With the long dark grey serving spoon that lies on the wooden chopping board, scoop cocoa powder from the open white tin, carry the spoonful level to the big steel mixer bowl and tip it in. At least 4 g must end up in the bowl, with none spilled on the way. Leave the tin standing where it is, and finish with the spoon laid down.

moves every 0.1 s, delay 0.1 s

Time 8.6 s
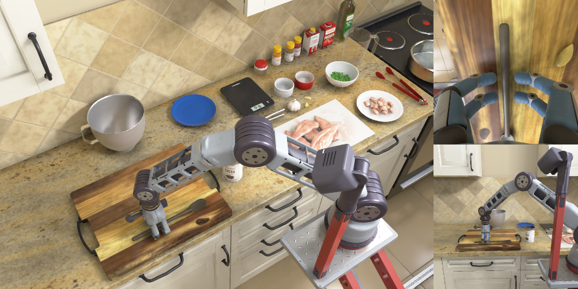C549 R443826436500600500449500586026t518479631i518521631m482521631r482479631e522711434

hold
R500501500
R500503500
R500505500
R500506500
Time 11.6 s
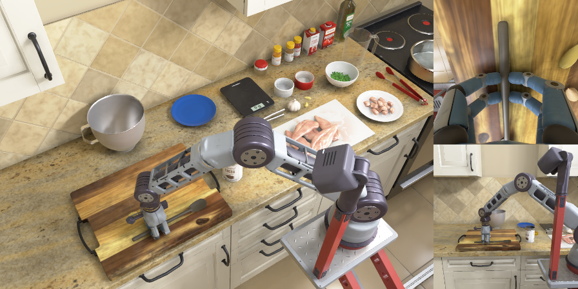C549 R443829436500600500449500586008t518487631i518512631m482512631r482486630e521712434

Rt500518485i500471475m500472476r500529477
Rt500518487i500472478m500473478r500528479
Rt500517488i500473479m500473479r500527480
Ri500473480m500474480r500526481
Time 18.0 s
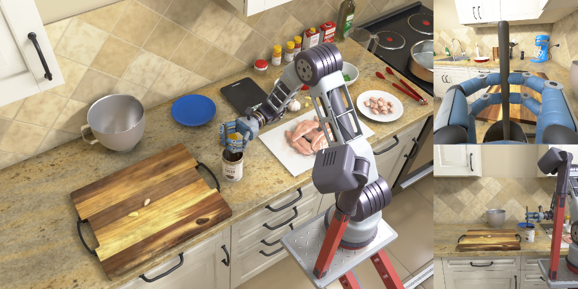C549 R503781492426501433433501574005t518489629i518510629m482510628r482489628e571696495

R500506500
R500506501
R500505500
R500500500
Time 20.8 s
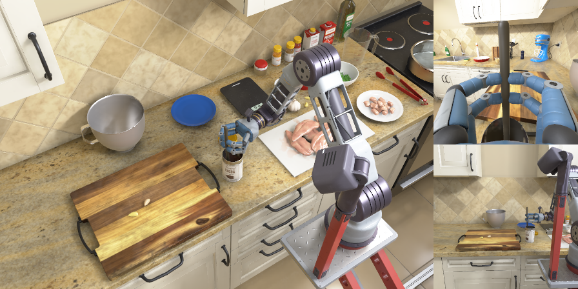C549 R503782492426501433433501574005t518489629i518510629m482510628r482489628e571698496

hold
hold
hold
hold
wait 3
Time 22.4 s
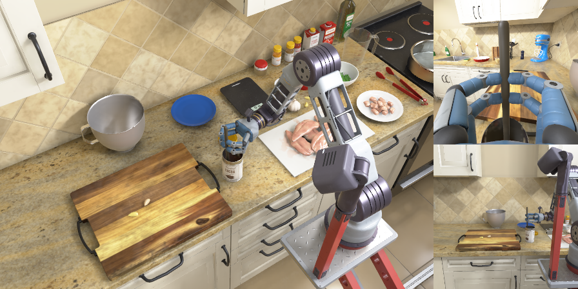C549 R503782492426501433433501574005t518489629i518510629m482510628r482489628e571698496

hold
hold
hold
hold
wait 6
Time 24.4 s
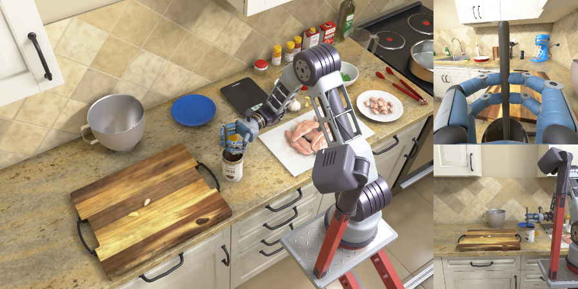C549 R503782492426501433433501574005t518489628i518510629m482510628r482489628e571698496

hold
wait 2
R498500499501500497500
R496500498503500495500
R494500497505500493500
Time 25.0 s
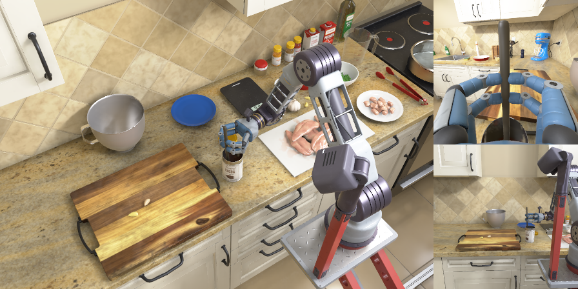C549 R502783491426505433433501574005t518489628i518510629m482510628r482489628e571696495

R493502497505500491500
R493502496506500490500
R494504497506500490500
R495504496506500491500
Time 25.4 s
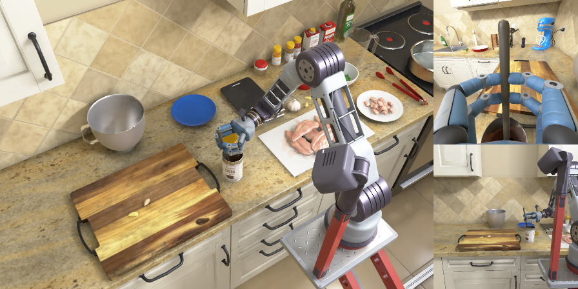C549 R499784490428519434433504574005t518489628i518510629m482510628r482489628e571692490

R495505497506500491500
R496504498505500492500
R498504500504501493500
R501503501503501495500
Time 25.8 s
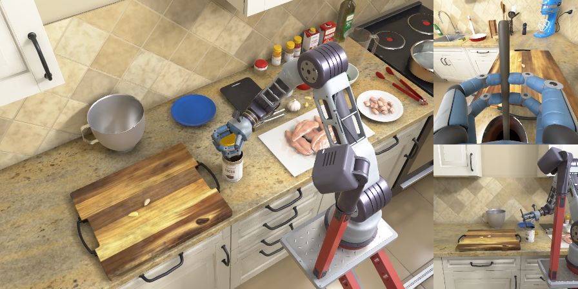C549 R497787489431533436434507575005t518489628i518510629m482510628r482489628e571689485

R503502501502500497500
R501501500502500497500
R498497498502500497500
R495495497503500496500
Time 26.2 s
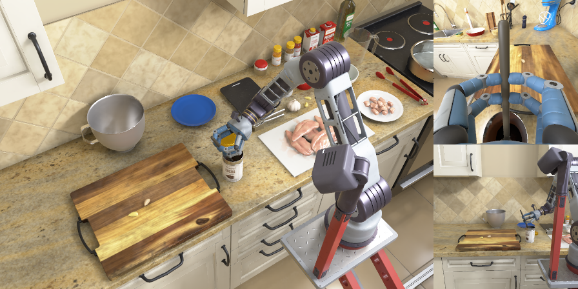C549 R498787489432538437434508575005t518489628i518510629m482510628r482489628e572687483

R494493497503500495500
R492491495503500494500
R490491495504500493500
R489491493505500492500
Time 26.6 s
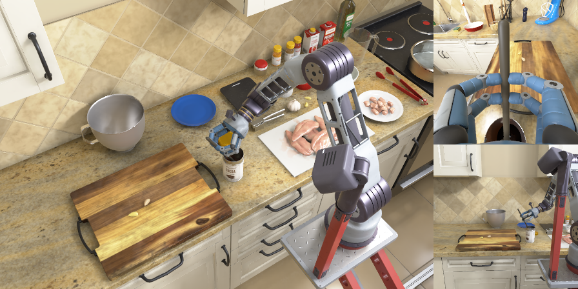C549 R495784487436546439435509575005t518489628i518510629m482510628r482489628e573684478

R488492493506500491500
R486495491507500489500
R484497490508500488500
R484500490508500487500
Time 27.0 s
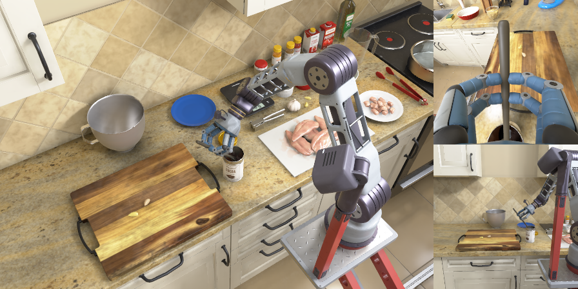C549 R490782484444561444436512576005t518489628i518510629m482510628r482489628e573680470

R484502491509500486500
R485505491509500486500
R487507492508500487500
R488511493509501486500
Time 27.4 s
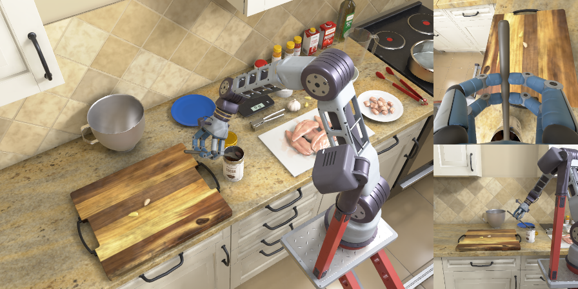C549 R483784480458578453439515578005t518489628i518510629m482510628r482489628e569679463

R488513493510501485500t500516488i500473480
R489514493509500485500
R491516494509500485500
R492518495509500485500
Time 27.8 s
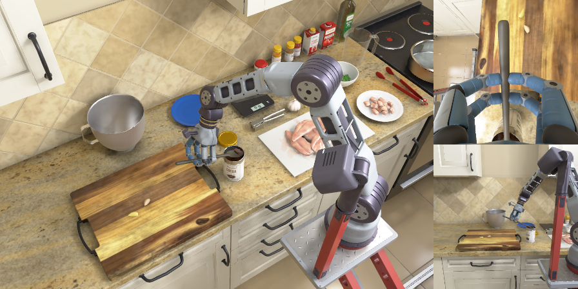C549 R479791478477590464443517580005t518489628i518510629m482510628r482489628e562681460

R493519496510500485500
R494519497510500486500
R495516496509500487500
R495514497507500488500
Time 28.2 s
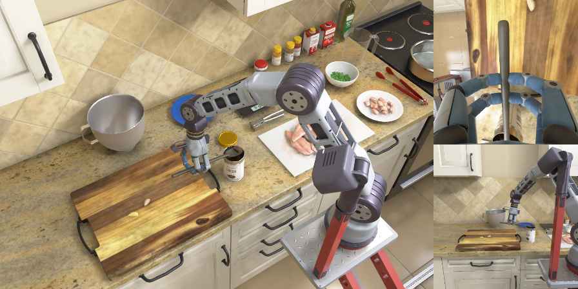C549 R477799476498597478446518582005t518489628i518510629m482510628r482489628e552686458

R496510497506500490500
R497505498505500493500
R497501498503500495500
hold
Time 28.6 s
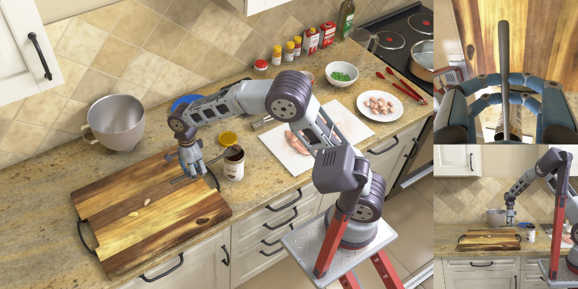C549 R476803476511598486449518584005t518489628i518510629m482510628r482489628e544692456

R499499499
hold
hold
hold
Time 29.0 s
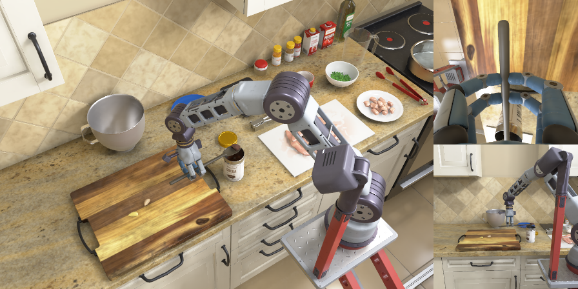C549 R475802475512598486449518584005t518489628i518510629m482510628r482489628e544692456

R499496498500497500500
R497490495500494500500
R495485492500491500500
R493483491500488500500
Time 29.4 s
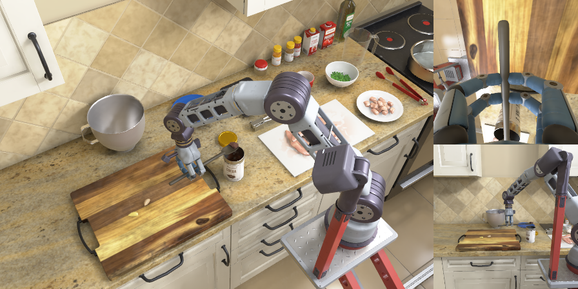C549 R474800474513598487444518581005t518489628i518510629m482510628r482489628e544691455

R492482489500485500500
R491483489500483499500
R490484491501482499500
R490487492500482500500
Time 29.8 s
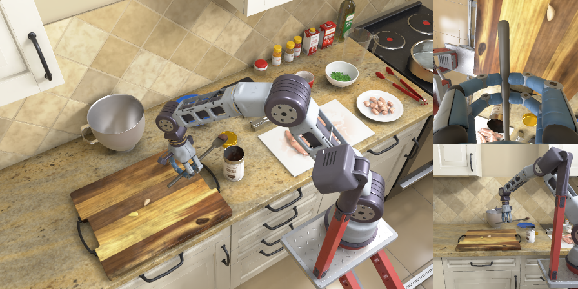C549 R471792470516598490427518565005t518489628i518510629m482510628r482489628e544691452

R492488494500482500500
R492491496500482500500
R492492497500482500500
R493493500500482500500
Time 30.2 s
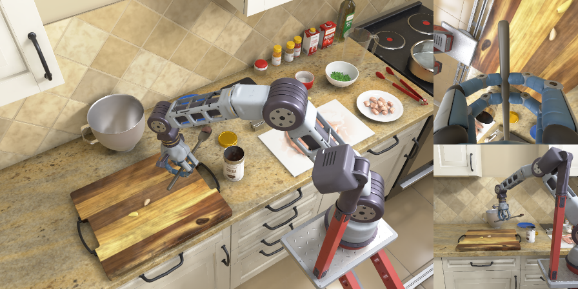C549 R467787467517598494411518543005t518489628i518510629m482510628r482489628e542692449

R493494501501482500500
R493495503501481500500
R493496506500481500500
R492496509500482500500
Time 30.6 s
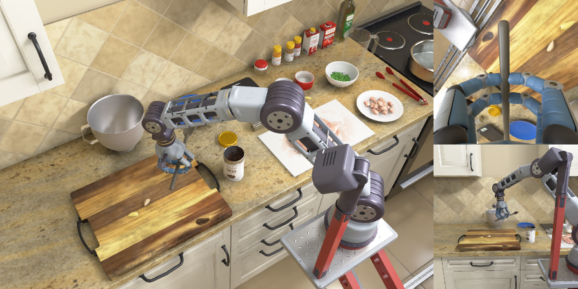C549 R464785469518598500403518516005t518489628i518510629m482510628r482489628e540693448

R491496511500482500500
R490497512500482500500
R489499515500482500500
R488499518500482500500
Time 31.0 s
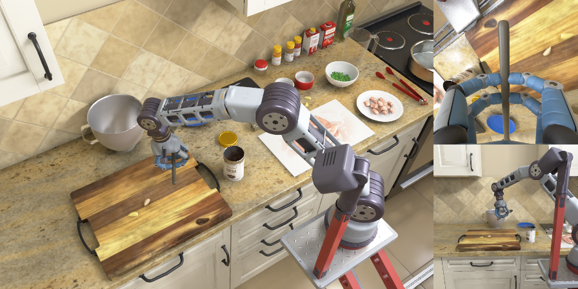C549 R460783474518598504402518489005t518489628i518510629m482510628r482489628e537695449

R486499520500482500500
R485501522500482500500
R483501525500482500500
R482501526500482500500
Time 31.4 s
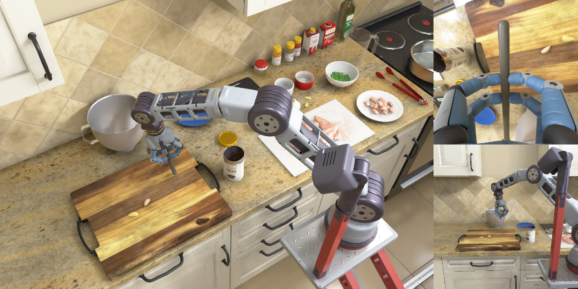C549 R454783483516598508409518463005t518489628i518510629m482510628r482489628e533700452

R480502528500482500500
R479503530500482500500
R479503529500483500500
R481502526500486499500
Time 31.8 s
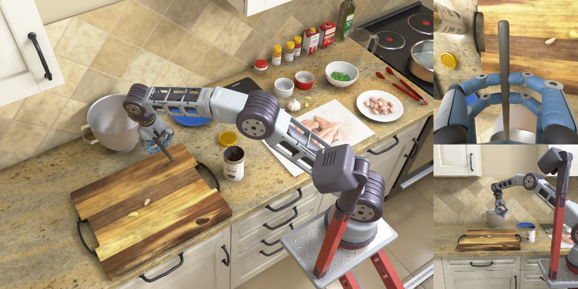C549 R445784496514598511423518439005t518489628i518510629m482510628r482489628e526711458

R484502521501489500500
R488503515501492500500
R494500507500496500500
R498501503500499500500
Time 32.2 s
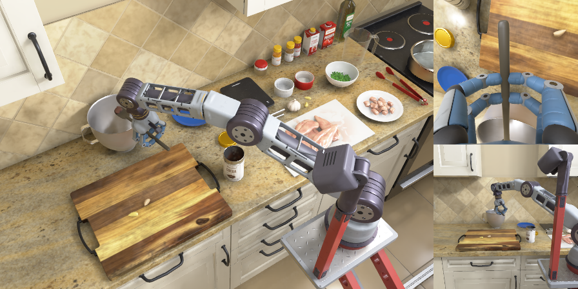C549 R438785504513598513433518428005t518489628i518510629m482510628r482489628e520723463

hold
hold
R500498500495500503500
R500496500490500506500t500516489m500473480
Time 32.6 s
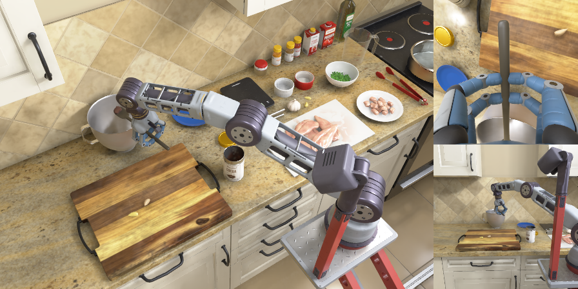C549 R438785504512598512433517428005t518489628i518510629m482510628r482489628e519724464

R500495501487500507500
R500495500485500508500
R500495501484500509500
R500494501483500509500
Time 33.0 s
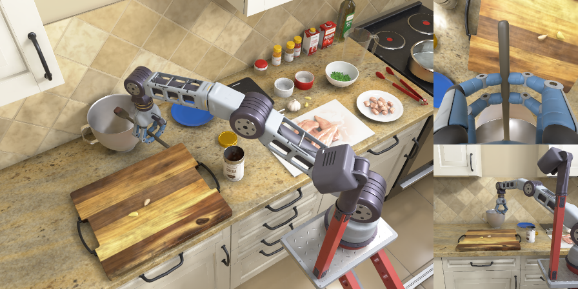C549 R438783503502600492432495427005t518489629i518510629m482510628r482489628e522722469

R499495501483501508500
R500495501484502508500
R500494500484502509500
R500494501483502509500
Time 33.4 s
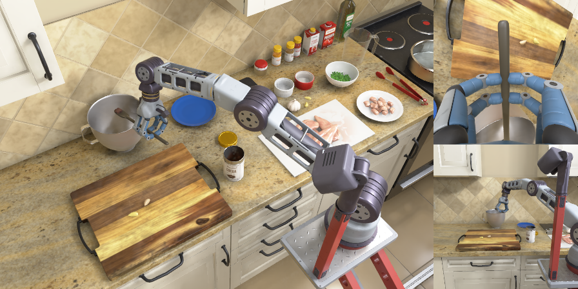C549 R437781503489594468433469432005t518489629i518510629m482510628r482489628e526721476

R499495502483502509500
R499496501484502509500
R500494501484503508500
R500495502484503508500
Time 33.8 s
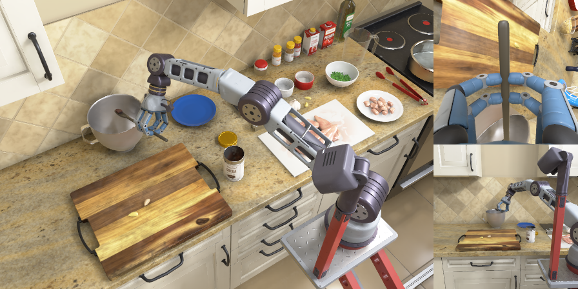C549 R437778502476581447437445445005t518489629i518510629m482510628r482489628e530722483

R499495502484503509500
R499495501484504509500
R499496502484505508500
R499495502484505508500
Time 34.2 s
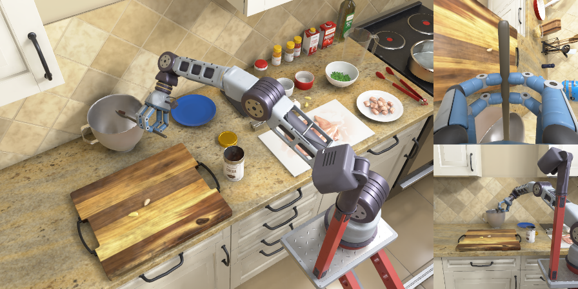C549 R436775503462560430443425467005t518489629i518510629m482509628r482489628e534724489

R498496502484504508500
R498495502484504508500
R499496502486505507500
R500496502489504506500
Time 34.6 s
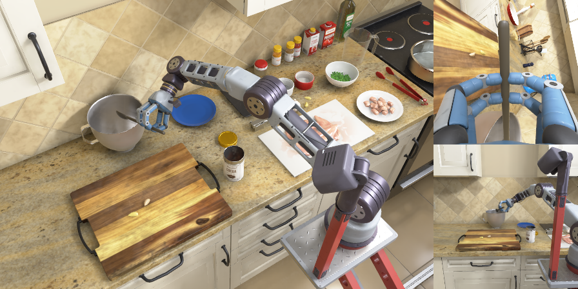C549 R435772503451538421450414490005t518489629i518510629m482509628r482489628e535726493

R500498501494502504500
R499500500498501501500
hold
hold
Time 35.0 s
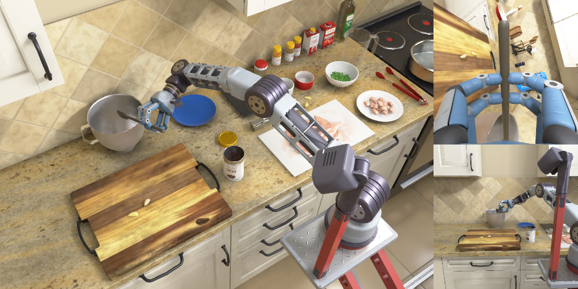C549 R434771504448532421453412496005t518489629i518510629m482509628r482489628e536726494

R501497498503499498500
R502493496507498495500
R503489493511498491500
R504488491513499489500
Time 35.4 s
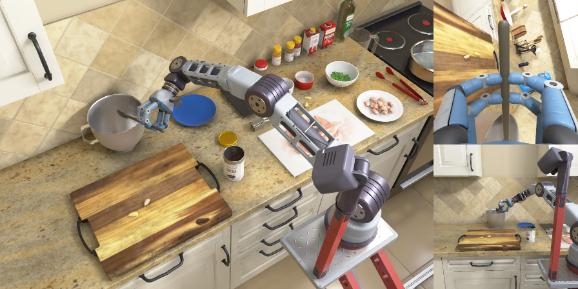C549 R435770502451540422448415489005t518489629i518510629m482509628r482489628e536724493

R504487489514501488500
R505487487513502487500
R506487486512504486500
R507488484511505486500
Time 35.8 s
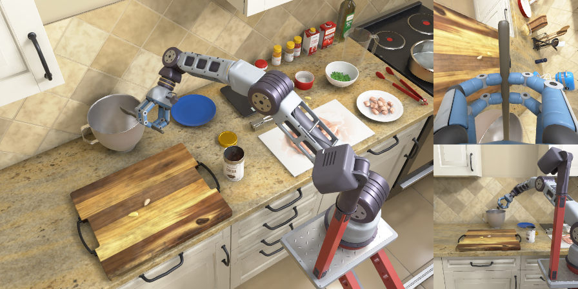C549 R437765498460562433433430475005t518489629i518510629m482509628r482489628e537714485

R508488482509507486500
R508490482507509486500
R508491482506511486500
R507492482504512487500
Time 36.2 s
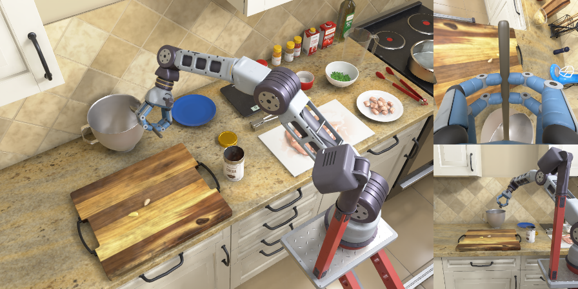C549 R441761490468578446417449476005t518489629i518510629m482509628r482489628e540704475

R507492483501513488500
R508493485499514488500
R509494486498514489500
R509494488496514490500
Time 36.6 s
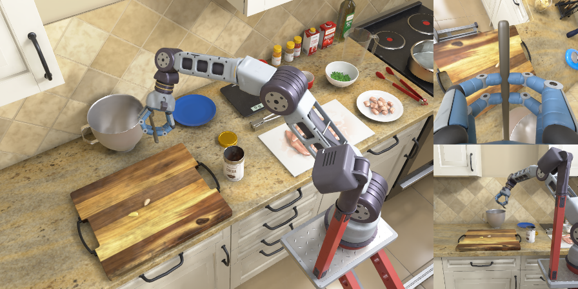C549 R445758484473584453406466494005t518489629i518510629m482509628r482489628e543697468

R511494492493514490500
R513494494492514491500
R514493497491513493500
R516493498490513494500
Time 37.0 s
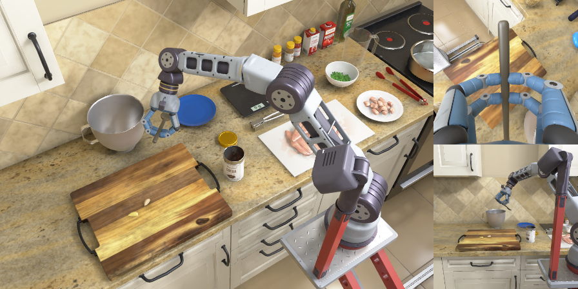C549 R450755480474583450404480517005t518489629i518510629m482510628r482489628e547693465

R518495501489513495500
R520493502488513496500
R522494505487513497500
R525495506487513498500
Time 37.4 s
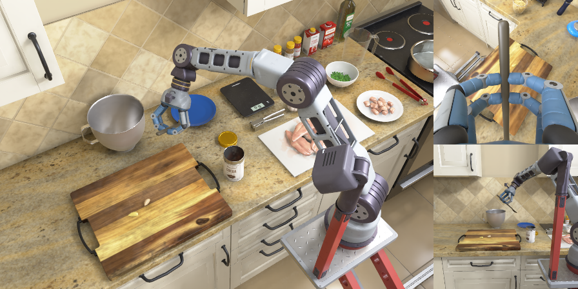C549 R458752480469575442408491539005t518489629i518510629m482510628r482489628e554688466

R528496508487512500500
R531496509487512501500
R535497509487512502500
R538497509487512504500
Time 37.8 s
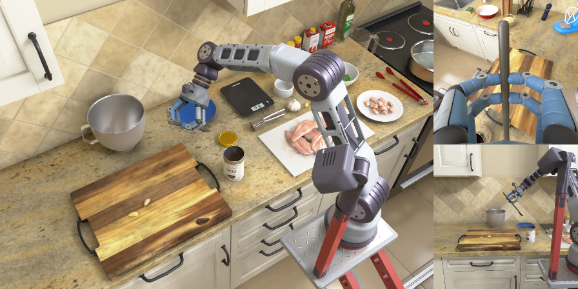C549 R472750484454561435419502558005t518489629i518510629m482510628r482489628e568681466

R541499510487511505500
R543499510488511506500
R540500508490510506500
R536501506492508506500
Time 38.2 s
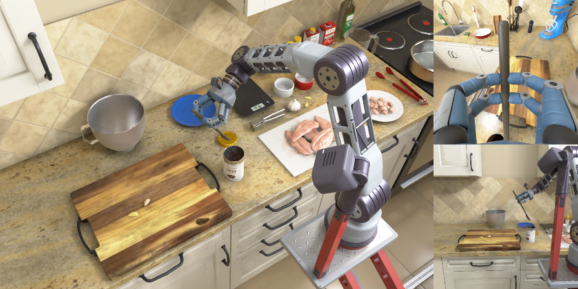C549 R487749487440546435429506570005t518489629i518510629m482510628r482489628e578677465

R527502504494506504500
R518500503496504503500
R508500501
hold
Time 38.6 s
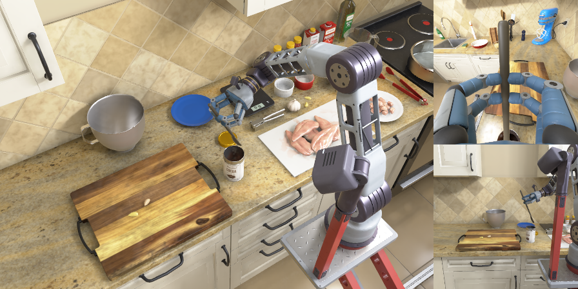C549 R498749489432537437434507575005t518489629i518510629m482510628r482489628e585674464

R500500500
hold
hold
R501501501498500504500
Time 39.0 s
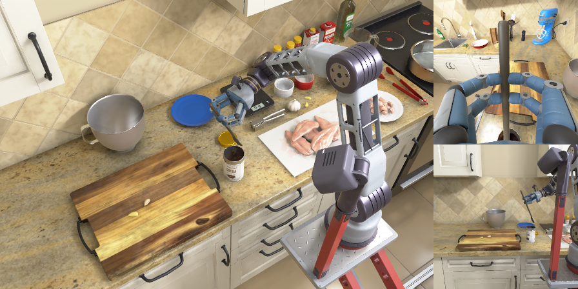C549 R498749489432537437434507575005t518489629i518510629m482510628r482489628e585674464

R501504504495500508500
R503510507492500512500
R506516508491500514500
R509529509492500514500
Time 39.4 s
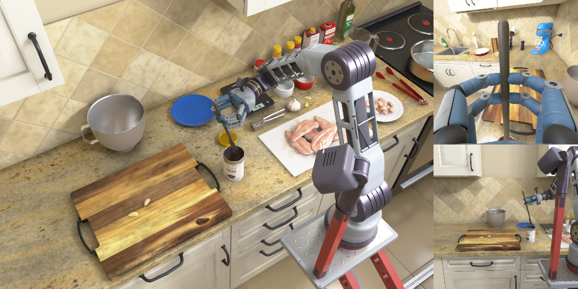C549 R499751491428522434433505574005t518489629i518510629m482510628r482489628e583677469

R511540509493500512500
R509547507495499508500
R506548504497499504500
R503542501498500502500
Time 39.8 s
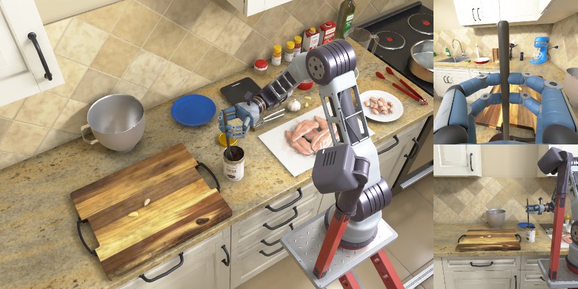C549 R503768494426504433433501574005t518489629i518510629m482510628r482489628e577687486

R502532500
R501522500500500500500
R500514501
R500507500
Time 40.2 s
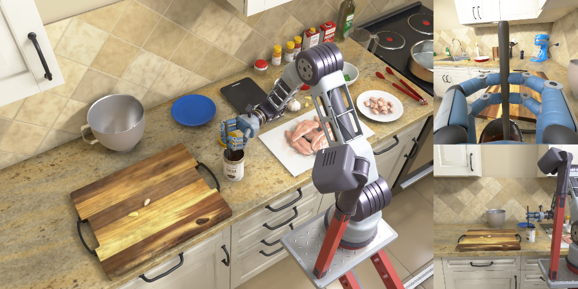C549 R503781494426502433433501574005t518489629i518510629m482510628r482489628e572697496

R499504500
R496502499503500496500
R493501498505500493500
R492502496506500491500
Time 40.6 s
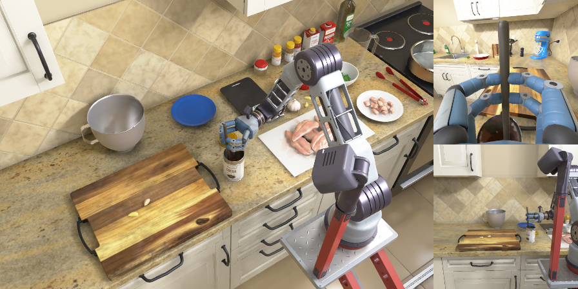C549 R502783494426507433433502574005t518489629i518510629m482510628r482489628e572697496

R492504497506500490500
R494503496506500490500
R495504496506501490500
R497504494505500491500
